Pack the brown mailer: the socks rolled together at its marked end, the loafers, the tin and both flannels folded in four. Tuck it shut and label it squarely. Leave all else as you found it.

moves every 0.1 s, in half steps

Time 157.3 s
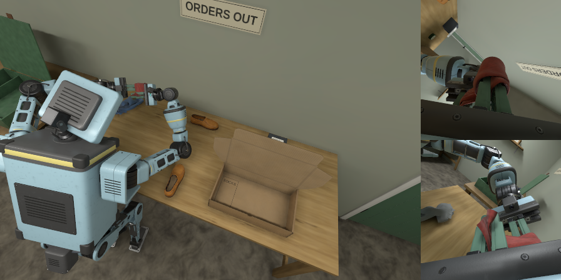C552 R404689467402517507492426567004e472736412 L411688485600495505493418556004e285683457

R505504511509496497500 L497484508486494495500e497502501
R503504509507498497500 L498488506491496496500e497504501
R502502504504498498500 L498492506495498497500e496502499
R502502501 Le500500500
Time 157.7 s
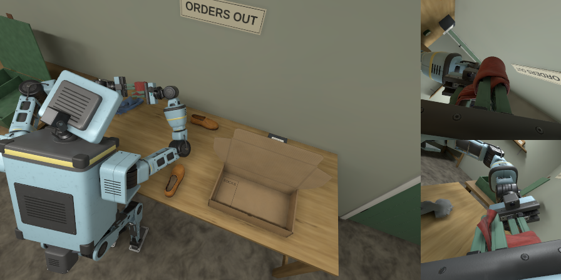C552 R404689468402518506490423563004e471734413 L411687485600494507491421560004e284683457

hold
hold
hold
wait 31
R500504500500500500526
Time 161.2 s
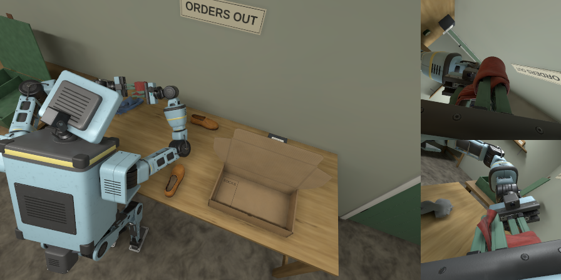C552 R404689469402518506490423563005e471734413 L412687486600494507491421560004e284683457

hold
hold
hold
hold
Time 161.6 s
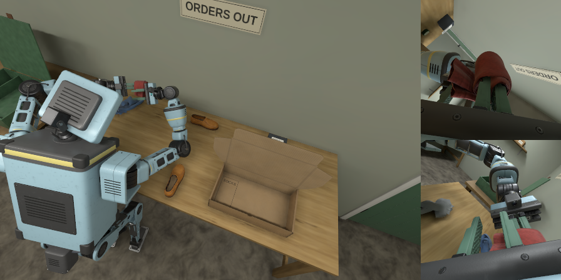C552 R404690468402518506490423563030e471735413 L411686486600493507490421561004e284683457

hold
hold
hold
hold
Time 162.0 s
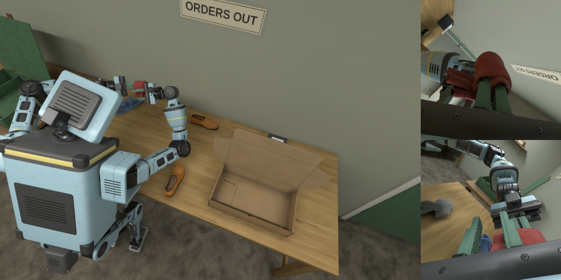C552 R404690468402518506490423563030e471735413 L411686486600493507490421561004e284683457

R502496479
R503492456e522506474
R504492447
R502492451
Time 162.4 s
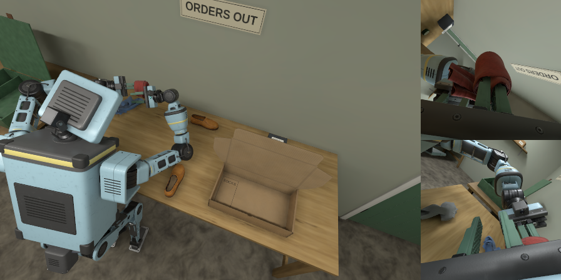C552 R405688459402518506490423563030e475736409 L411686486600493507490421561004e284683457

R499496473498500499500
R500498493
hold
R500500500
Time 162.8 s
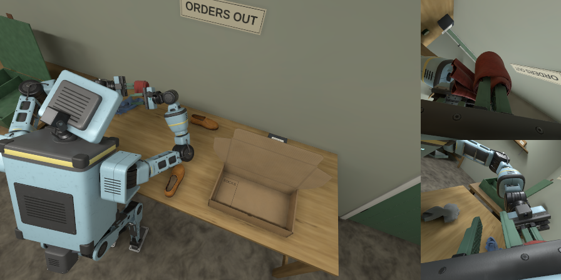C552 R405688457402519506489424564030e476736407 L411686486600493507490421561004e284683457

hold
hold
hold
hold
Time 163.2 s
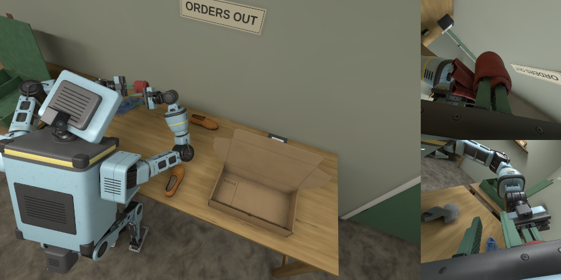C552 R405688457402519506489424564030e476736407 L411686486600493507490421561004e284683457

hold
hold
hold
hold
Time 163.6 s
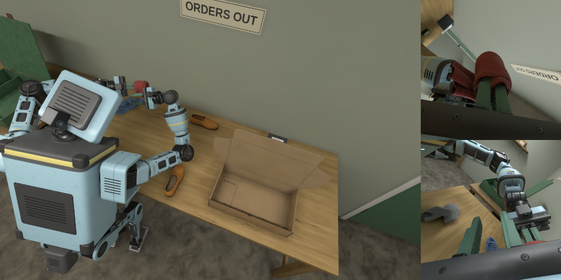C552 R405688457402518506489424564030e476736407 L411686486600493507490421561004e284683457

hold
R502500504501506496540 L500502500
R503500509500512490540 L500504500e498498499
R503502514498516484540 L500508500e503496499
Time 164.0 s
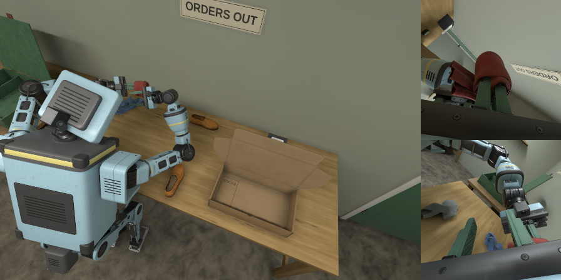C552 R405688459403523511489424564055e477734407 L411687486599493507490421561004e284683457

R506504516497520479540 L501510498e500502500
R508502517497522476537 L500510500e499508502
R506502519499522477500 L500510500e499508502
R505502518499520477500 L500510500e499508502
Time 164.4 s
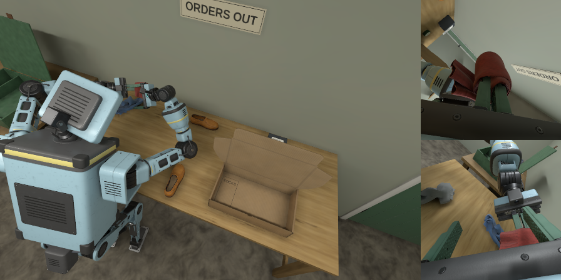C552 R406689463412540526487427568100e481727407 L411689486600493507490421561004e284684457

R508502517499520477500 L500512500e501510503
R508500517499522477500 L499510502e499508502
R508502517499522477500 L500510500e499508502
R509502516499522477500 L500512500e499508502
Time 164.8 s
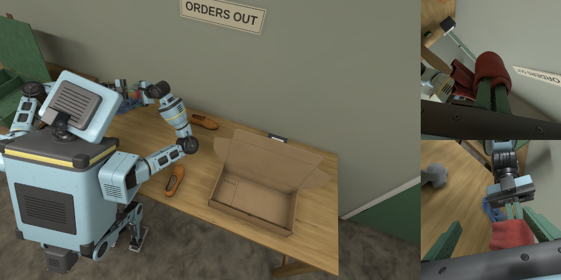C552 R408689466426555538485431571100e483718408 L411691486600493507490421561004e284686458

R510500517499522477500 L500510500e499508502
R510500517499522477500 L500512500e501512503
R509500516499522477500 L500510500e499510502
R509500516499522477500 L500510500498500499500e499510502
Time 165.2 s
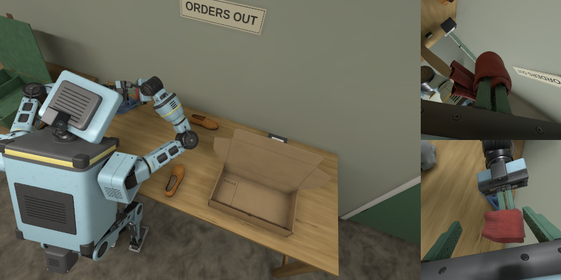C552 R410689470444567548486434574100e482710410 L411694486600493507490421561004e284688458

R509500516499520477500 L500510500e499510502
R510500517499520477500 L500510500e497508501
R512500515499522477500 L499510502
R510498514499522477500 L500510500
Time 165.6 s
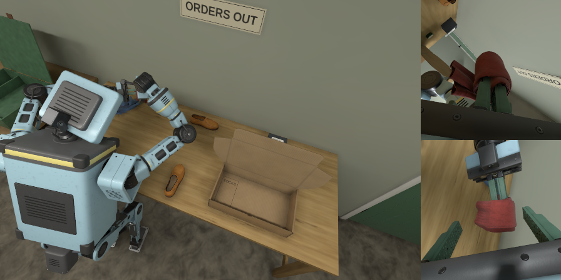C552 R412689473462575554486437577100e479702414 L411696486599493507490421561004e284689459

R508496513499520477500 L500510500
R510498514499520477500e486450507 L500510500
R510498514499522477500e491444499 L500510500e499502502
R511498512497520479500e488444499 L500510500e498508503
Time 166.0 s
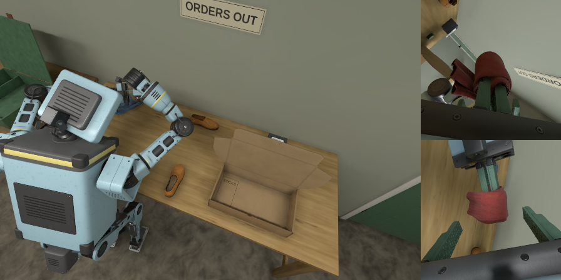C552 R415688477488581558488441580100e476692415 L411698486599493507490421561004e284690459

R510500510498518482500e489454498 L500510500
R507498507500514486500e488462499 L500506500
R504496505500508490500e491472499 L500502500
R503498502499504494500
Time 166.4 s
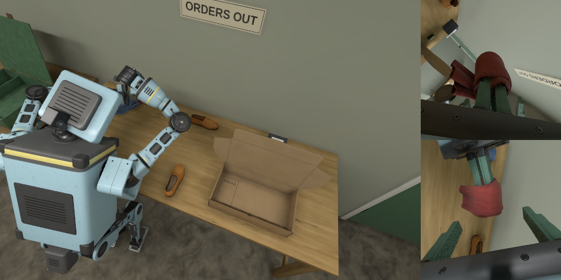C552 R416688478501582558490443581100e474683415 L411700486599493507490421561004e284692459

hold
hold
hold
hold
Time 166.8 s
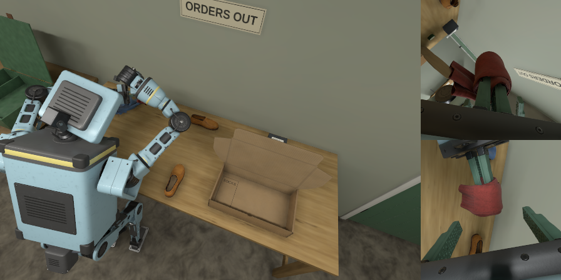C552 R416688478502582558490443581100e474683415 L411700486599493507490421561004e284692459

hold
hold
hold
hold
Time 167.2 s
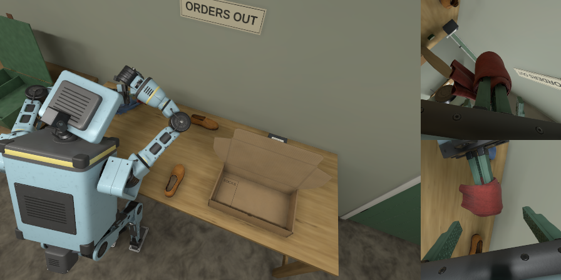C552 R416688478501582558490443581100e474683415 L411700486599493507490421561004e284692459

hold
hold
hold
hold
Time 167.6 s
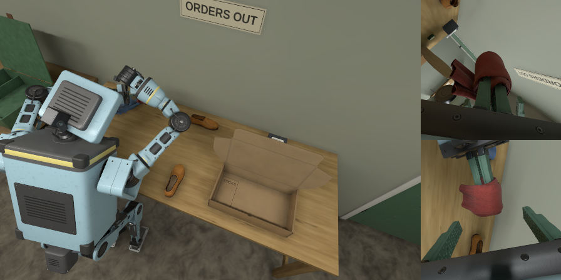C552 R416688478501582558490443581100e474683415 L411700486599493507490421561004e284692459

R500502500500500500508
R499510502
R498520503
R497530505
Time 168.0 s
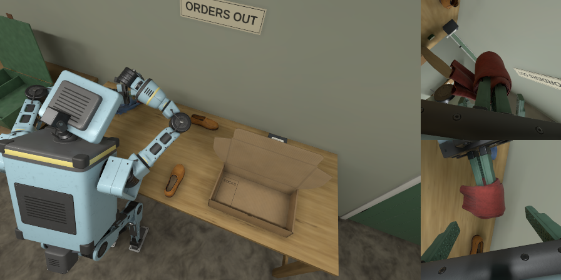C552 R416690478502582557490443582108e474684415 L411700486599493507490421561004e284692459

R497538508
R497538512
R499536516
R498536521
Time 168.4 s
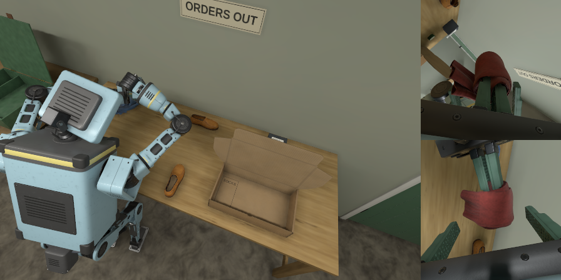C552 R415700482501582557490443581108e475689416 L411700486599493507490421561004e284692459

R501534523
R500530522
R498526521
R499520516
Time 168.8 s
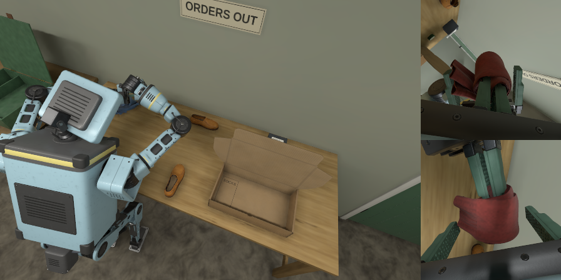C552 R415705486501582557490443581108e474693417 L411700486599493507490421561004e284692459

R499514512
R501508506
hold
hold
hold
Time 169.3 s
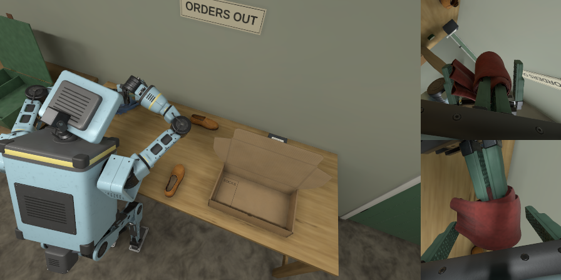C552 R415708487502582558490443581108e474694417 L411700486599493507490421561004e284692459

hold
R499498502500500500460
R499498504500500500460
R498498506500500500460
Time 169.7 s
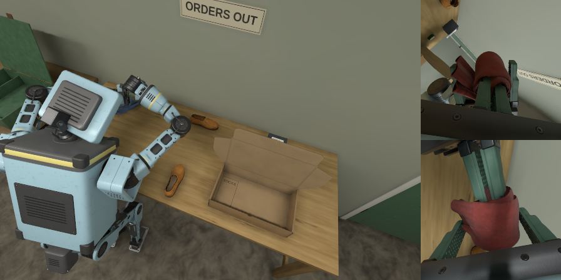C552 R415707488501582558490443581085e474694418 L411700486599493507490421561004e284692459

R499498509500500500461
R499496509
R500498507
R499500504500500500497
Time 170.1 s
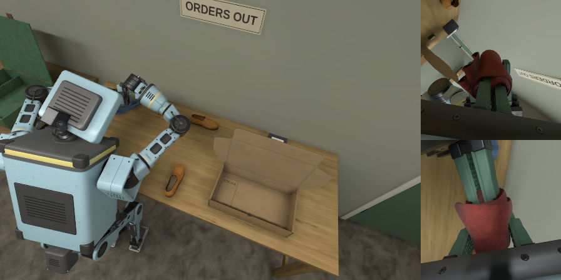C552 R415707490502582558490443581044e473693418 L411700486600493507490421561004e284692459

R499500504
hold
hold
hold
R500500500500500500495
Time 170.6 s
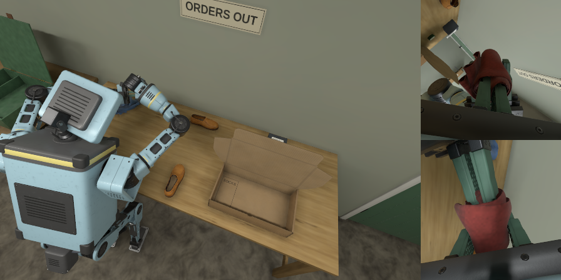C552 R415707490502582558490443581044e472693419 L411700486599493507490421561004e284692459

hold
R500502500500500500495
hold
R498502499500500500495
